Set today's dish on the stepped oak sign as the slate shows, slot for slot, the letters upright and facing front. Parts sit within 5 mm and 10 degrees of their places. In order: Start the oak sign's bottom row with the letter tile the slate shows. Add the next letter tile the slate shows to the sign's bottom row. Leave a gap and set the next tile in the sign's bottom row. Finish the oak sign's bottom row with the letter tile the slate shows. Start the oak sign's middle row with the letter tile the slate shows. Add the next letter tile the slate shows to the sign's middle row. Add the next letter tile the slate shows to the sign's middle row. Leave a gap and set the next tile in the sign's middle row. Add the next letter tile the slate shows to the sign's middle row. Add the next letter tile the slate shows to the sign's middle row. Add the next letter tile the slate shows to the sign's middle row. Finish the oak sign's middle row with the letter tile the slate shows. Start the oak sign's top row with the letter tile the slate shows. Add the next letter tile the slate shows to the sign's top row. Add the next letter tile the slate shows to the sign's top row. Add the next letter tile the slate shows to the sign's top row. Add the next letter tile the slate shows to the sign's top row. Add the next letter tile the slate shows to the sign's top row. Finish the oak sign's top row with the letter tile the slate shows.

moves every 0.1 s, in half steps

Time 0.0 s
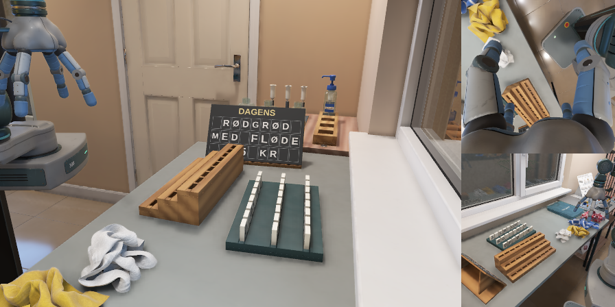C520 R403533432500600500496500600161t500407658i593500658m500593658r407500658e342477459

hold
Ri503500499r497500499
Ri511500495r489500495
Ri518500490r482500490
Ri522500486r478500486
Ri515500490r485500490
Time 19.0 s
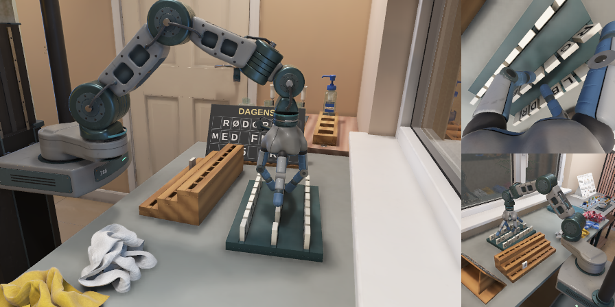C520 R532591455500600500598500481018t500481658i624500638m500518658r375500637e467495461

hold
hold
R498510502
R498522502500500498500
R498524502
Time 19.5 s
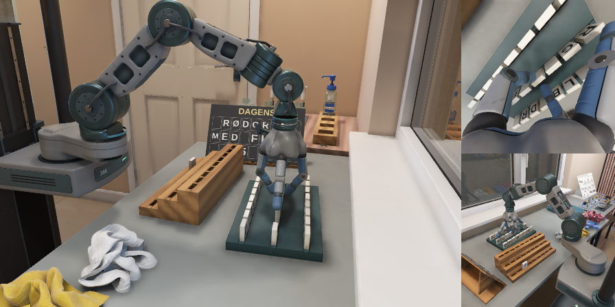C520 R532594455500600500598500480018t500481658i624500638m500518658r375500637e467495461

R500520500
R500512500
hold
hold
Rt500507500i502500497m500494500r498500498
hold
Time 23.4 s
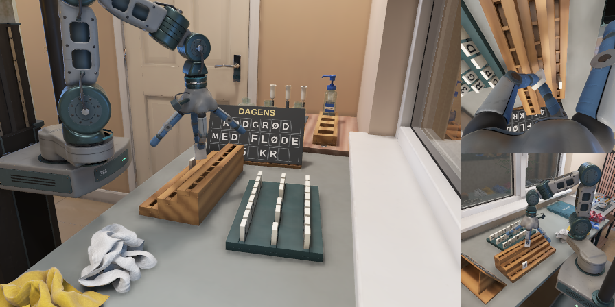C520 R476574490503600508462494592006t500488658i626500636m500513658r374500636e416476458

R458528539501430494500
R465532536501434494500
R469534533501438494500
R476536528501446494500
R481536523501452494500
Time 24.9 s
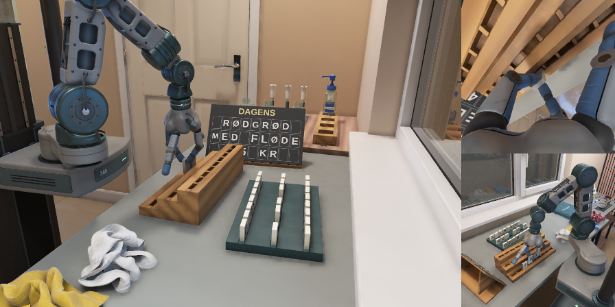C520 R465590503503599511405500531006t500488658i626500636m500513658r374500636e421477462

R498512500498500500500
R498510498
R498506498
R498504498498500500500
R500504502496500501500
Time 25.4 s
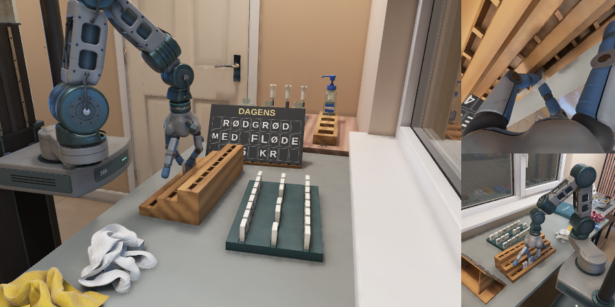C520 R465592502504599510405500531006t500488658i626500636m500513658r374500636e422477463

R503508507491500502500
R504510509487500504500
R502510509487500504500
R503508507489500504500
R501504504493500503500
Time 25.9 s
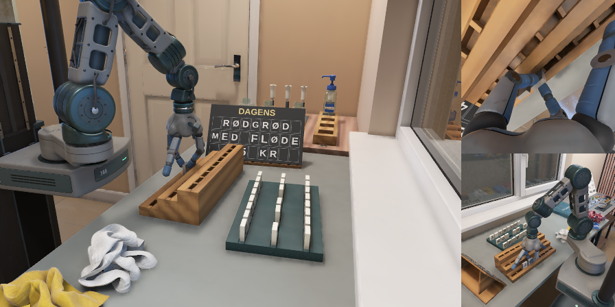C520 R465595504500600501405500530006t500488658i626500636m500513658r374500636e427478469

hold
hold
R498502500t500501500m500499500
R498500502t500501500
R496492501t500499500m500501500
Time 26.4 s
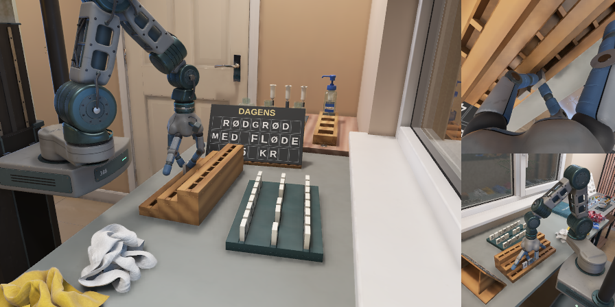C520 R465595504500600499405500531008t500488658i626500636m500514659r374500636e428478470

R498484500500502500500t500497499m500503499
R503476493500516500500t500495499m500504499
R507472485500534500500t500494500i499500501m500505499r501500501
R515472476500550500500t500496500i498500502m500503499r502500502
R522472470500560500500t500499500m500501500
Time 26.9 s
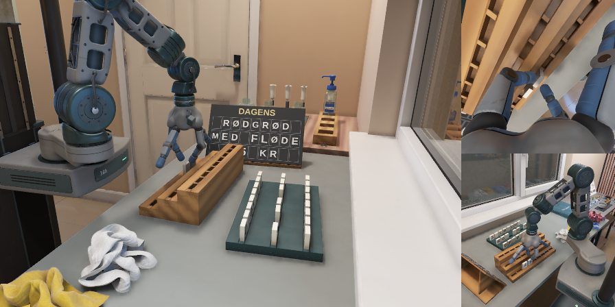C520 R467589501500600499414501551019t500481658i626500636m500519658r374500636e424477466

R530472461500570500500
R533474455500576500500
R540478451500580500500
R545482447500582500500
R547486444500582500500
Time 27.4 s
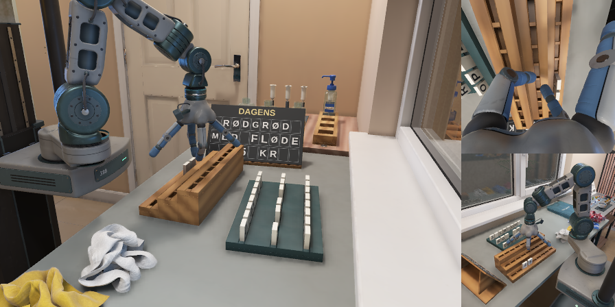C520 R476582489500600500468500595018t500482657i625500637m500519658r375500638e423477461

R550490440498582500500
R553496437498582500500
R555500437500582498500
R555506437500582498500
R555510437498582498500e539516487
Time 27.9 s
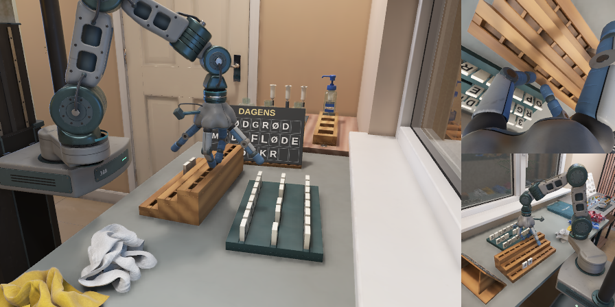C520 R491581473500600500544500590018t500482657i625500637m500519658r375500638e431478459

R556514439498580500500
R552516441500580498500
R551518445500582498500
R547520448500582498500
R542522453500576498500
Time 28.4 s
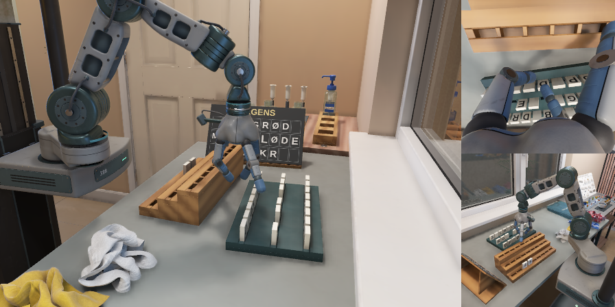C520 R505586457500600500594500535018t500482657i625500637m500519658r375500638e443484456

R537520458498570498500
R531518467498562500500
R523516474500552500500
R516510483500534498500
R508506489500518498500
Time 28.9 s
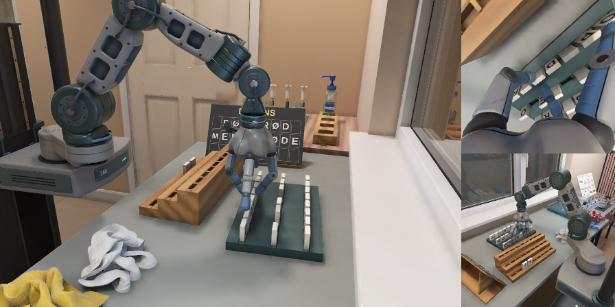C520 R512590449500600500599500484018t500482657i625500637m500519658r375500638e451487454

hold
hold
hold
R500510500
R500522500
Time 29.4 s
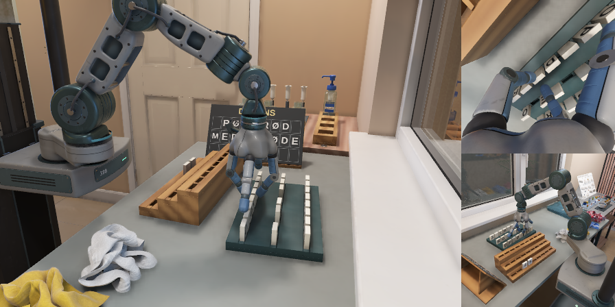C520 R513592448500600500598500481018t500482657i625500637m500519658r375500638e452488453

R500524500
R500520502
R500512502
R500504500
hold
hold
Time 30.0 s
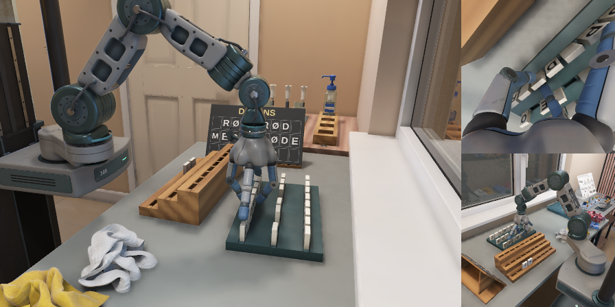C520 R513596448500600500598500481018t500482657i625500637m500519658r375500638e454489453

Rt500507500i502500498m500494500r498500498
hold
Rm500494499
Rm500496499
Rt500502500m500494499
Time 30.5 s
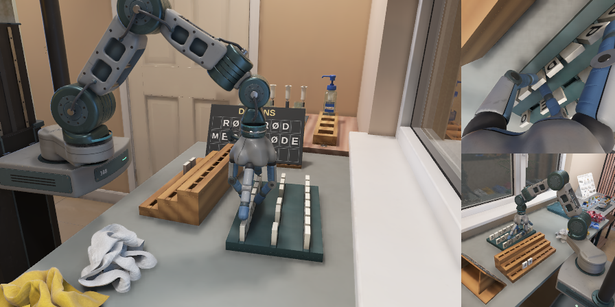C520 R513596448500600500598500481008t500487658i626500636m500514658r374500636e454489453

Rt500503499m500492498
Rt500504499m500492498
Rt500505498m500490496
Rt500506497m500490495
Rt500507495m500492495
hold
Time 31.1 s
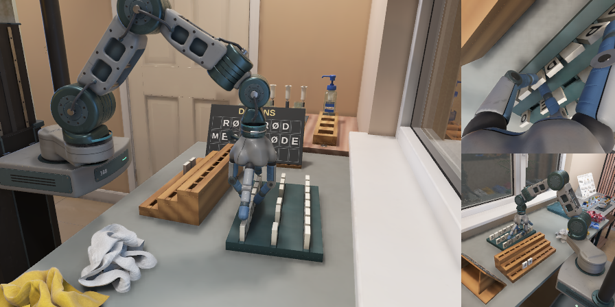C520 R513596448500600500598500481006t500488658i626500636m500513659r374500636e454489453

hold
R500490500
R500480500
R500472500
R496466501
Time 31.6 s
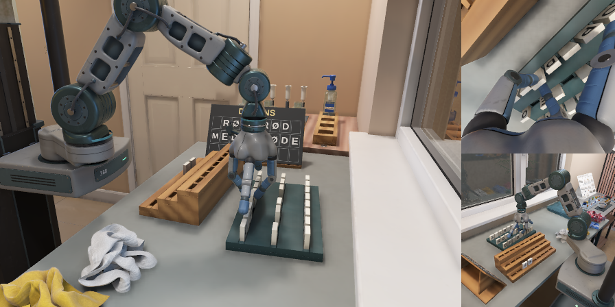C520 R513591448501600500598499481006t500488657i626500636m500513658r374500636e452488453

R477460506500490500500
R455456512500478500500
R444454514500466500500
R446456518502458500500
R449458521502450500500
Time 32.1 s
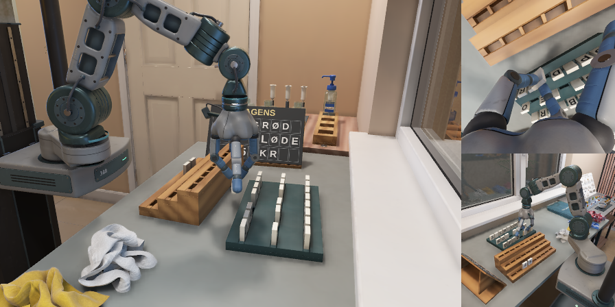C520 R501580452501600501600499508006t500488657i626500636m500513658r374500636e438481454

R451462523502442500500
R452466526502436500500
R452472527502434500500e447490492
R452478529502430498500
R452484529502426498500
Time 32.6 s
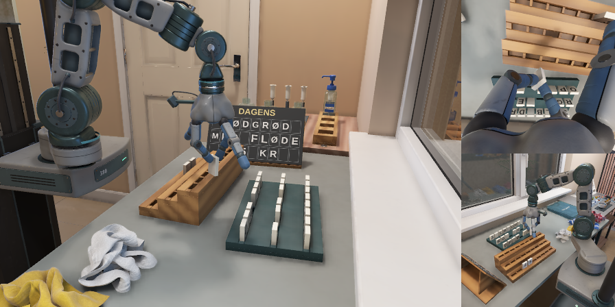C520 R488572459502600503576497565006t500488657i626500636m500513658r374500636e422477453

R453492534502422498500
R453498534502422498500
R453502534503422496500
R455506534503420496500
R455512534501420496500
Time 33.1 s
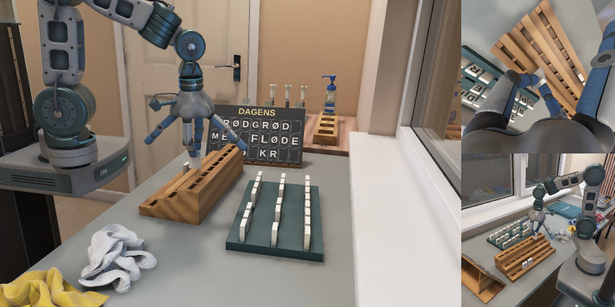C520 R475572468502600506512494599006t500488657i626500636m500513658r374500636e411476451

R457516535501422494500
R459518533501422494500
R461522531501424494500
R466526530501428494500
R468528529501430494500
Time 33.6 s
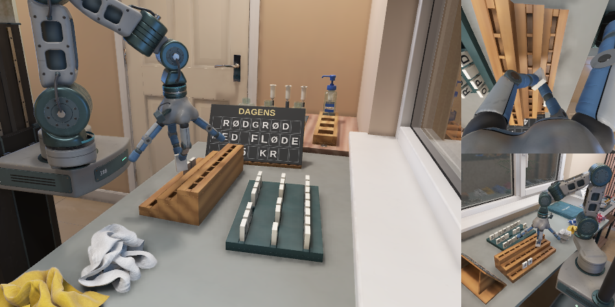C520 R465578477503600508445495583006t500488657i626500636m500513658r374500636e405475450

R473530525501434494500
R477530522501438494500
R482532521501444494500
R488532518501452494500
R491528513501460496500e512506502
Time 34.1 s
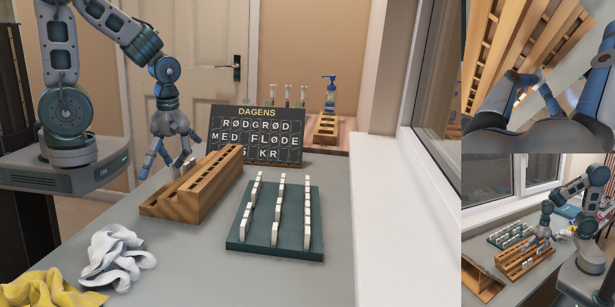C520 R460587482503599510410498544006t500488657i626500636m500513658r374500636e407475451

R496524509501468496500e511508504
R497516506501480496500e507504505
R501510504500490498500
hold
hold
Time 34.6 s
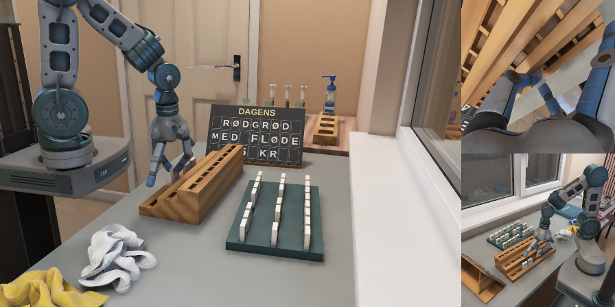C520 R459590483504599511405500531006t500488657i626500636m500513658r374500636e410476452

hold
hold
R498506500501498504500
R498512500505498507500
R498512498
R497506493
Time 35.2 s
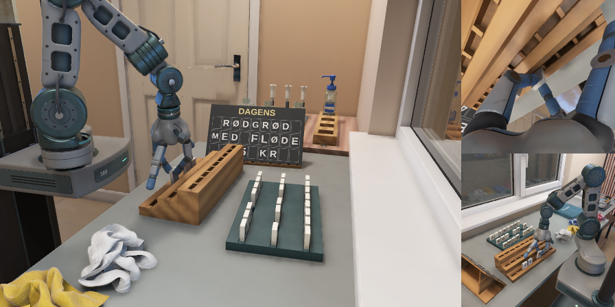C520 R459592483500599513405496531006t500488657i626500636m500513658r374500636e412477453

R499502496498500502500
R502504502496500501500
R503508507491500502500e516508511
R502510509487500504500e521508518
R502510509485500505500e522510523
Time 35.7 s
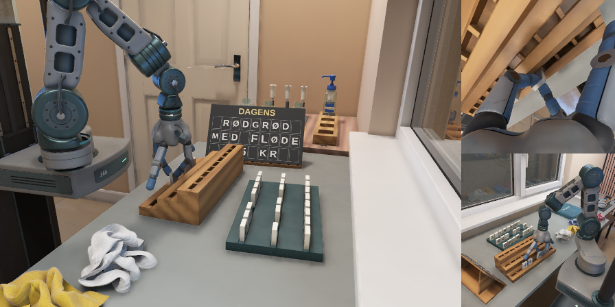C520 R459594484498600507405496531006t500488657i626500636m500513658r374500636e415478455

R502508509487500504500
R499504504
R502502502
hold
hold
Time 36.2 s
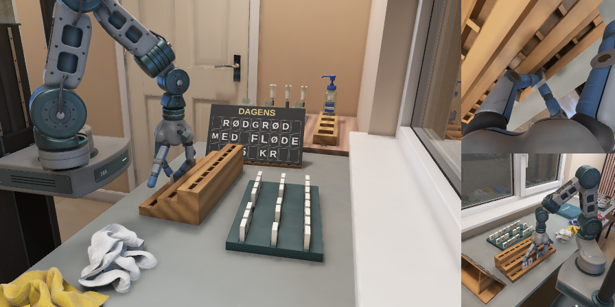C520 R459595485497600502405496531006t500488657i626500636m500513658r374500636e417479458

R498500500t500500501m500499500
hold
R498492500t500499500m500501500
R498484500500502502500t500497499m500503499
R501476494500516502500t500495499m500505499
R507472487498532500500t500495500i499500501r501500501
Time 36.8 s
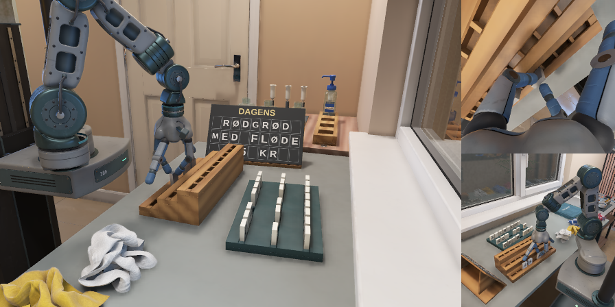C520 R459592484496600501407496536013t500485657i626500636m500517658r374500636e415478456

R515470476498548500500i498500502r502500502
R520470469498560500500m500500499
R530472461498570500500
R535476456498576502500
R540478451496580501500
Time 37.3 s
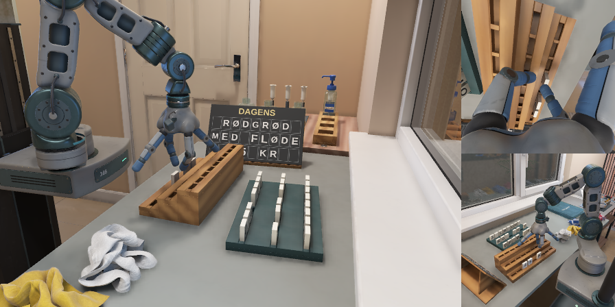C520 R465584475497600502441497581018t500482657i625500637m500518657r375500637e412477453

R545482447496582499500
R549486444498582500500
R552490439498582500500
R557496438496582499500
R559500438496582499500
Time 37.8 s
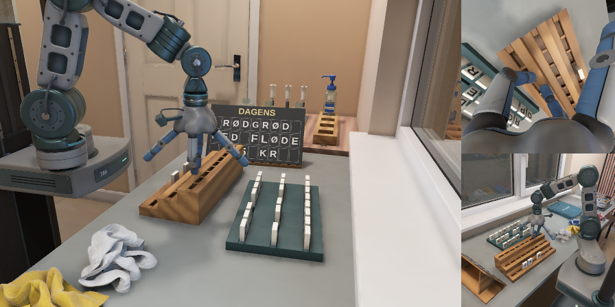C520 R477581462498600501506499600018t500482657i624500638m500518657r375500638e419479451

R559506438498582500500
R557510436498582500500
R557512438498580498500e548522481
R558516440496580497500e547526480
R554520443496582497500
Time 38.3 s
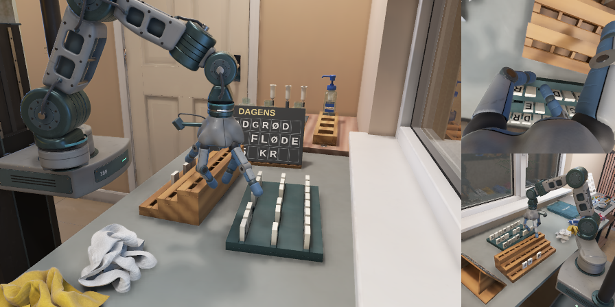C520 R495583443498600501579501562018t500482657i624500638m500518657r375500638e432484447

R551520449498582498500
R546520452498578498500
R539520457498572498500
R533518466498560498500
R526516472498550500500
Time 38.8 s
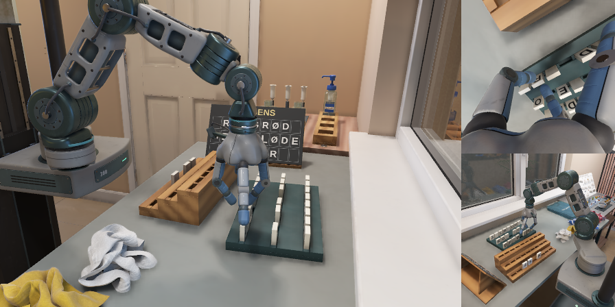C520 R506588432499600500600501502018t500482657i624500638m500518657r375500638e444490443

R516512483500534500500
R510506492500518498500
R503502496
hold
R500500500500500500500
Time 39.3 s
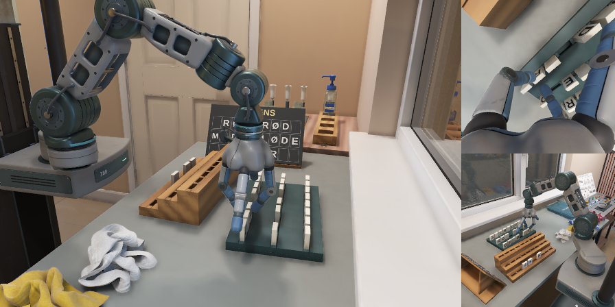C520 R509591428500600500598500481018t500482657i624500638m500518657r375500638e447491442

hold
R500502500
R500510500
R502520502498502500500
R502524502
R500522502500500500500
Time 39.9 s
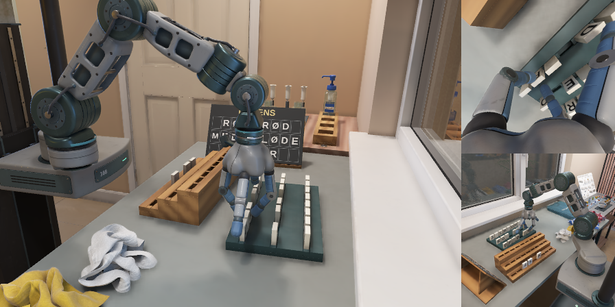C520 R509594429500600499598500480018t500482657i624500638m500518657r375500638e448492442

R498514500
hold
R500500500
hold
Rt500507500i502500498m500494500r498500498
hold
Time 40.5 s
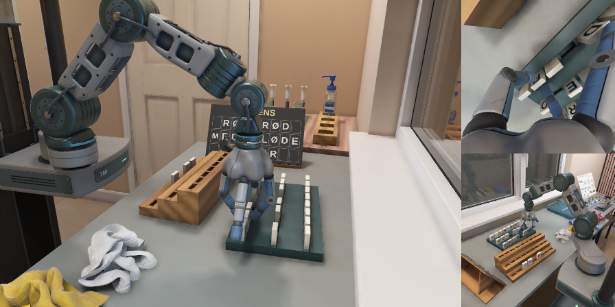C520 R509596429500600500598500480016t500483657i625500637m500517657r375500637e449493442

Rm500494500
hold
Rt500503500m500494500
Rt500504499m500494499
Rt500506498m500492498
Rm500491496
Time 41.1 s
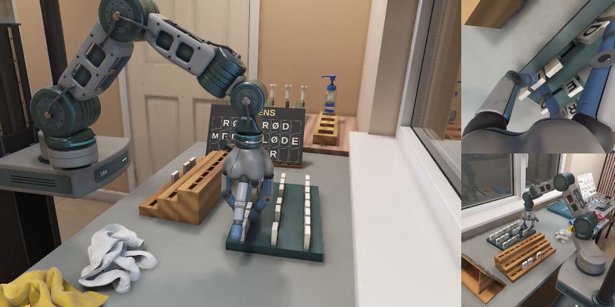C520 R509596429500600500598500480006t500488658i626500636m500513659r374500636e449493442

Rt500507496m500491495
Rt500508496m500493496
hold
hold
R500492500
R500482500
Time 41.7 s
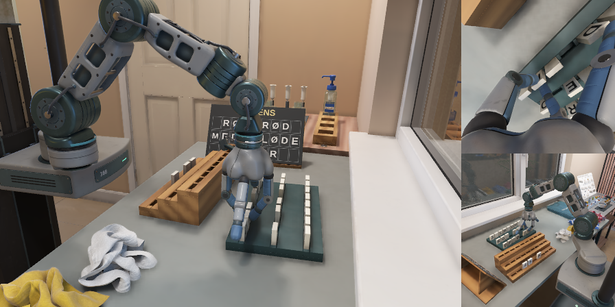C520 R509596429500600500598500480006t500489658i626500636m500514659r374500636e449493442

R500470500
R496464501
R477462506
R455460510
R446458514
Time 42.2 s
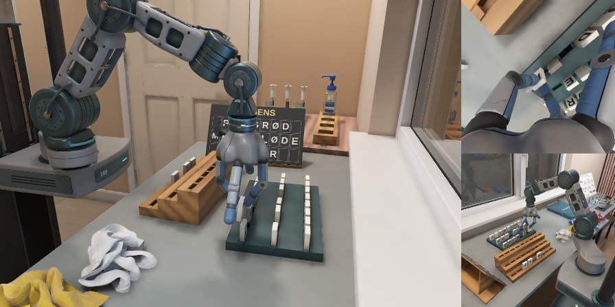C520 R504586430500600500598500480006t500489658i626500636m500514659r374500636e441487443

R445460520
R448464527502500500500
R450464529502502500500
R452468529504502501500
R453472534504502501500
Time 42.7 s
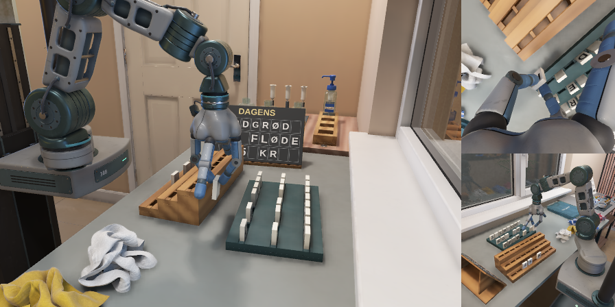C520 R490576437501600501598499479006t500489658i626500636m500514659r374500636e425480446

R452478538504502501500
R452482540504502501500
R453488542504504501500
R455494542
R455500544504502501500
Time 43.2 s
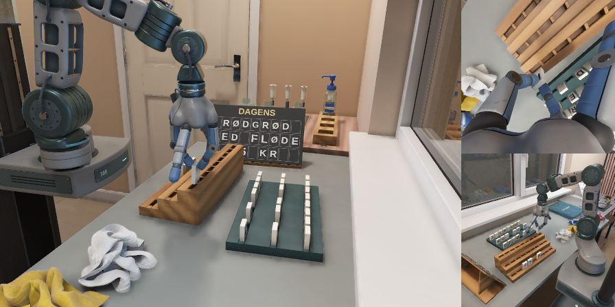C520 R477572447502600503597499476006t500489658i626500636m500514659r374500636e411477448

R455504544504502501500
R455510544504504499500
R457514545504504499500
R461518543504502501500
R463522542504502501500
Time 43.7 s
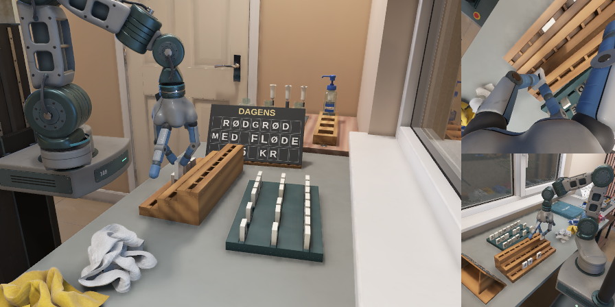C520 R466575459503600506596499474006t500489658i626500636m500514659r374500636e401476449

R466524540506504499500
R469526537e490500490
R473530534504502501500e500500490
R478532530504502501500e507500497
R485530528504502499500
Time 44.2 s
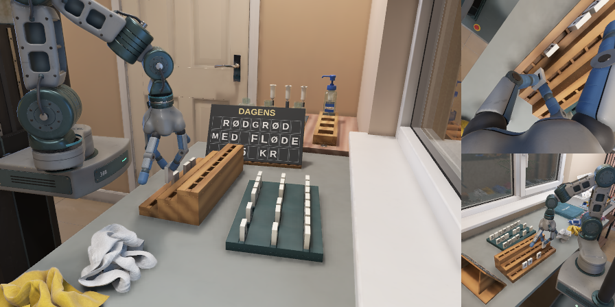C520 R458583469503600509596500471006t500489658i626500636m500514659r374500636e399476448

R489530524504502499500
R492528519
R495524513502502500500
R498516508
R499510504
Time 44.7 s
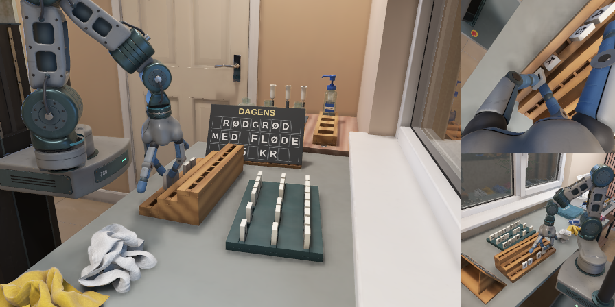C520 R456590473503599511595500469006t500489658i626500636m500514659r374500636e403476449

hold
hold
hold
R498500500498500491500
R496502501493502484500
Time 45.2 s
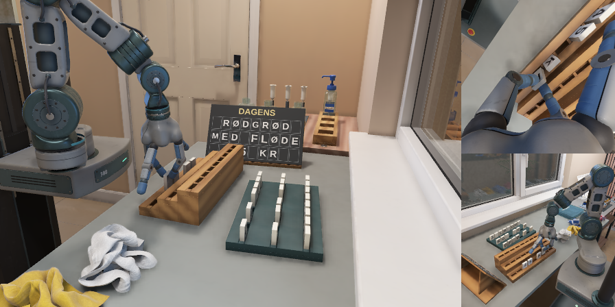C520 R456590474506599511595498469006t500489658i626500636m500514659r374500636e403476449

R495506503494502487500
R500510502
R499508496
hold
R498502498498500502500
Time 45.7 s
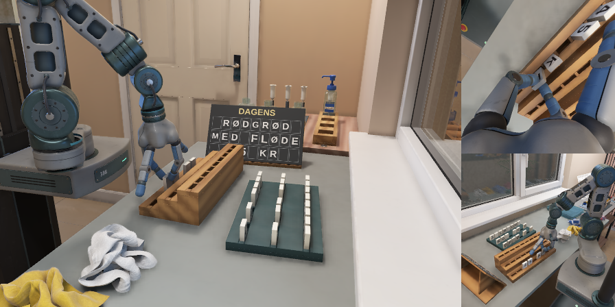C520 R455592473512599508594492468006t500489658i626500636m500514659r374500636e401476448

R502506502496500501500
R503508507491500504500e516506513
R502510509487500506500
R500510508487500504500
R504508509489500502500
